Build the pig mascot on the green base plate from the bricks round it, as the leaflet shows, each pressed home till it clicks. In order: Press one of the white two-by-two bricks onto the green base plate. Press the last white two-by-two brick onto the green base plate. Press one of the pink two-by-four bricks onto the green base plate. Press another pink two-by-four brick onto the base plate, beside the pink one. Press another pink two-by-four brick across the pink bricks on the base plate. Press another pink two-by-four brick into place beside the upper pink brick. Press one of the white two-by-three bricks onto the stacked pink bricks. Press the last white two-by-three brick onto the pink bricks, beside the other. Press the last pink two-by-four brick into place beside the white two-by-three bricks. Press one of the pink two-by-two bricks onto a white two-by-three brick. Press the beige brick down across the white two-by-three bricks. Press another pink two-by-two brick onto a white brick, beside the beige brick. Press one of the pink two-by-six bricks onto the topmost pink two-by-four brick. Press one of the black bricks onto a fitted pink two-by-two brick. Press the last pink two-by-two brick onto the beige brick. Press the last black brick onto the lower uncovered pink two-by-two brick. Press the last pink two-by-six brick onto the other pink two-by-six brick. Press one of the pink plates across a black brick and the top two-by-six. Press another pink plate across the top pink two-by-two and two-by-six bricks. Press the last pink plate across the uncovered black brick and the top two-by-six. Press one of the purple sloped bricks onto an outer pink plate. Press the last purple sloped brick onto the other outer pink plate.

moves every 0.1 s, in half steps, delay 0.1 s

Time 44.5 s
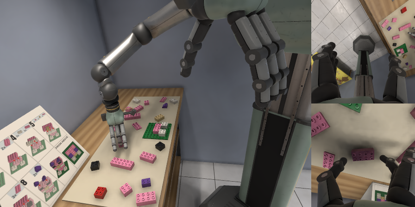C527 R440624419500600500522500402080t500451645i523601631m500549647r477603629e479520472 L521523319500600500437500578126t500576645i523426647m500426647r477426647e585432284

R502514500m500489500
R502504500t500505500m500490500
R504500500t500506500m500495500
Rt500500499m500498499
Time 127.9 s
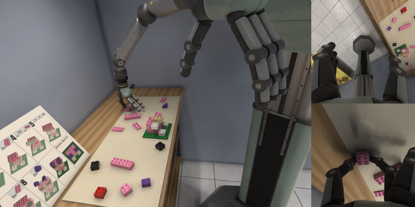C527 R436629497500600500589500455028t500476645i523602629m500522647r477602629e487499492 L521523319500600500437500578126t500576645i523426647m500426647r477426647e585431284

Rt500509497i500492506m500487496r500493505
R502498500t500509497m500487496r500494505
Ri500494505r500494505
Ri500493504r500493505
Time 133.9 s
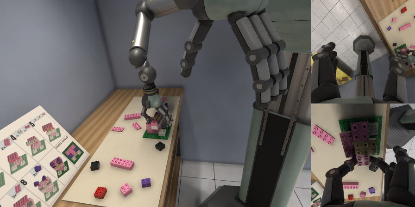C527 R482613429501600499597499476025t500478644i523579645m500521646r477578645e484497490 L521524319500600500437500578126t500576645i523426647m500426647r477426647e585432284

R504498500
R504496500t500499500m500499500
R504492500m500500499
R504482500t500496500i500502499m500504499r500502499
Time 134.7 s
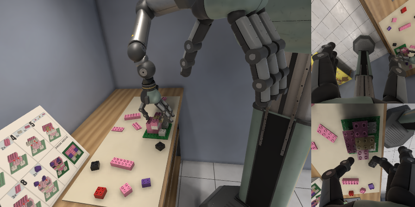C527 R482607428501600499597498476049t500466644i523589639m500532646r477591638e485495491 L521523319500600500437500578126t500576645i523426647m500426647r477426647e585432284

R460476443502504502500t500488500i500510492m500512500r500508494
R448484428502506500500t500487500i500508494m500512500r500507494
R441494420500506500500t500487500m500512500
R441502416500506502500t500487500m500512500r500503498e455522421
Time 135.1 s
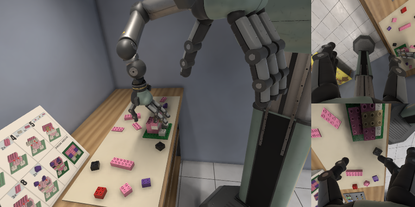C527 R472603415501600500596499473076t500452645i523601630m500546647r477601631e479498483 L521523319500600500437500578126t500576645i523426647m500426647r477426647e585432284

R443506418500506502500t500487500m500512500e457518411
R441512420500506502500t500486500m500512500e465520415
R443520422500506502500t500487500m500512500
R448530424t500489500m500510500
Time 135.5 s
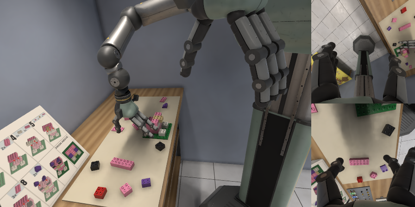C527 R458605397500600500595500469106t500437645i523602629m500561647r477601630e470503466 L521523319500600500437500578126t500576645i523426647m500426647r477426647e585432284

R450538430500504502500r500502498
R462546447t500497500
R479546467500502502500
R492536486
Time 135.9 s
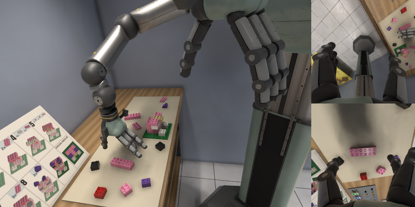C527 R448615384500600500594500466122t500429645i523602630m500569647r477601631e466509448 L520523319500600500437500578126t500576645i523426647m500426647r477426647e585431284

R498522496
R502512502
hold
hold
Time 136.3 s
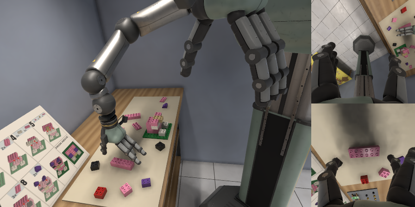C527 R447619383500600500594500466122t500429645i523602630m500569647r477601631e467512444 L521523319500600500437500578126t500576645i523426647m500426647r477426647e585431284

hold
hold
hold
hold
R506512500t500504500m500497500r500502498
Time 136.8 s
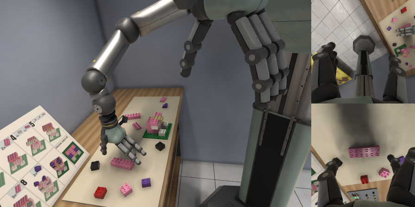C527 R447619383500600500594500466122t500429645i523602630m500569647r477601631e467512444 L521523319500600500437500578126t500576645i523426647m500426647r477426647e585431284

R508526500t500507500m500494500
R508534502t500510500m500491500
R506534502500502500500t500510500m500490500r500502498
R504526502t500508500m500489500
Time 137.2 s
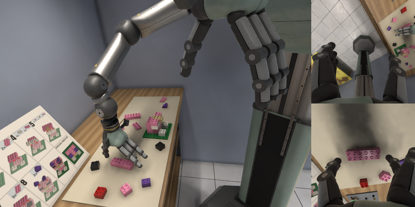C527 R448624383500600500594500466110t500435645i523602630m500563647r477601631e467515443 L521523319500600500437500578126t500576645i523426647m500426647r477426647e585431284

R504516500t500506500m500489500
Rt500505500m500491500
Rt500506500m500501500
Rt500497500m500497500r500502498
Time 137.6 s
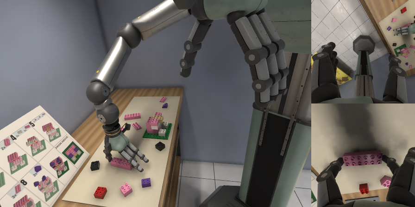C527 R448629383500600500594500465093t500442646i523602630m500553647r477600631e468517442 L521523319500600500437500578126t500576645i523426647m500426647r477426647e585431284

Rt500500501i500498502m500490501r500499500
Rt500503501i500494505m500484500r500496503
Rt500506501i500493506m500487500r500494505
R502498500t500512500i500493505m500486499r500495504
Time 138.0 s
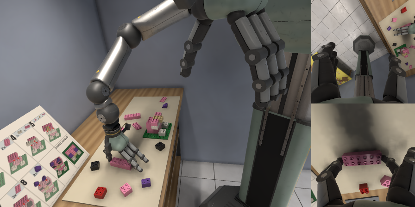C527 R448629383500600500594500465092t500441646i523600631m500550647r477596635e468517442 L521523319500600500437500578126t500576645i523426647m500426647r477426647e585431284

Ri500494505r500497502
Rt500512500i500493505r500497502
Rt500510500i500493504m500485499
R504494500m500484500r500497502
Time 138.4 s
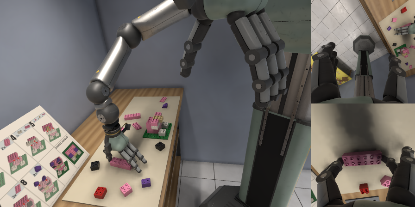C527 R448629383500600500594500465090t500443645i523593637m500551647r477590639e468517442 L521523319500600500437500578126t500576645i523426647m500426647r477426647e585431284

R504480500i500495503
R502464502500502500500i500493504
R508446514500510500500
R515432526500518500500e493462538
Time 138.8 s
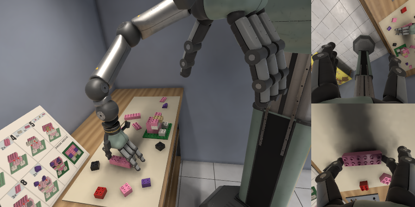C527 R448625383500600500594500465090t500443645i523585642m500551647r477588641e468515444 L521523319500600500437500578126t500576645i523426647m500426647r477426647e585431284

R519434535500528500500e498464548
R525444545500534500500
R528458549500536500500
R526466547500536500500
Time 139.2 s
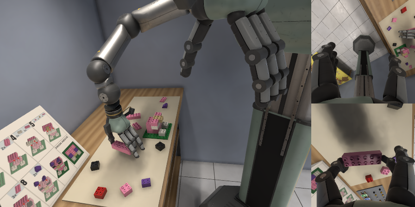C527 R452612391500600500585500447090t500443645i523581644m500551647r477587641e468508455 L521523319500600500437500578126t500576645i523426647m500426647r477426647e585432284

R526472547500536498500
R526474547500536498500
R528478549502536500500
R526482549502536500500
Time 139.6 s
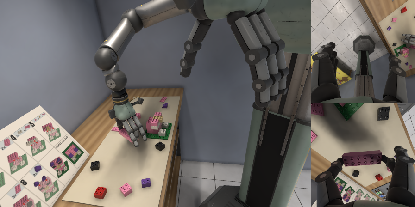C527 R457605401500600499567500426090t500443645i523581644m500551647r477587641e471504467 L521523319500600500437500578126t500576645i523426647m500426647r477426647e585432284

R526484549500536500500
R526486547500536500500
R526488547500536500500
R528490547500536500500
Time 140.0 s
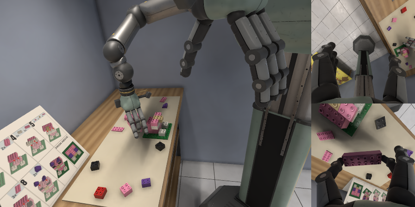C527 R462602412500600500544500410090t500443645i523581644m500551647r477587641e476501478 L521523319500600500437500578126t500576645i523426647m500426647r477426647e585432284

R528492547500536500500
R526494547500536500500
R526498547500536498500
R526500547500536500500
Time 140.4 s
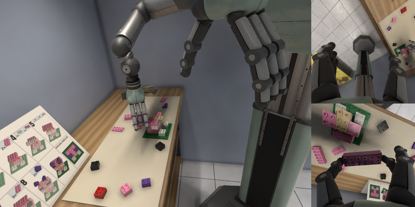C527 R467601423500600500517500402090t500443645i523581644m500551647r477587641e482497487 L521523319500600500437500578126t500576645i523426647m500426647r477426647e585432284

R528502549500536500500
R526504547500534500500
R523512543500532500500
R521520537500528500500
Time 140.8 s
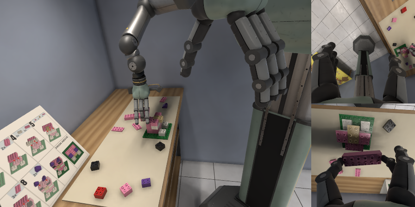C527 R473602433500600500490500400090t500443645i523581644m500551647r477587641e488492495 L521523319500600500437500578126t500576645i523426647m500426647r477426647e585432284

R515528524500518500500
R506532510
R504528502
R502518502
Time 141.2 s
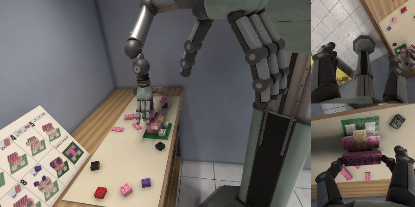C527 R475608438500600500476500403090t500443645i523581644m500551647r477587641e490492497 L521523319500600500437500578126t500576645i523426647m500426647r477426647e585432284

R502508500
hold
hold
hold
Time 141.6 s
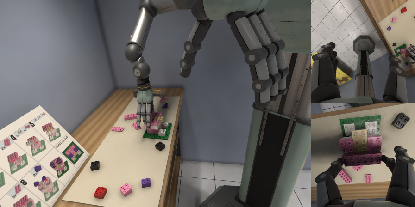C527 R475611439500600500476500403090t500443645i523581644m500551647r477587641e489493496 L521523319500600500437500578126t500576645i523426647m500426647r477426647e585432284

Rt500519501i500501499m500471497r500502499
Rt500532498i500502499m500453490
Rt500539496i500500499m500445484
Ri500498500m500445484
Ri500497501
Rm500445484
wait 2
R506500500
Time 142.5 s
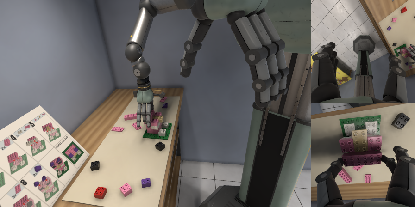C527 R475611439500600500476500403088t500444645i523579644m500550646r477589640e489493496 L521523319500600500437500578126t500576645i523426647m500426647r477426647e585432284

R510502500500502500500
R510502498
R506502498
R504504500
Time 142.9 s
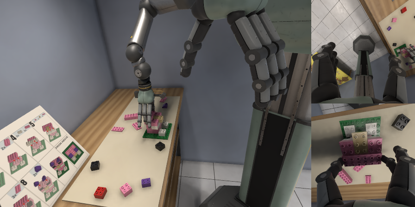C527 R476611438500600500475500403088t500444645i523579645m500550646r477589640e489493496 L521523319500600500437500578126t500576645i523426647m500426647r477426647e585432284

R504506500
R504508500
R504510500
R504514500
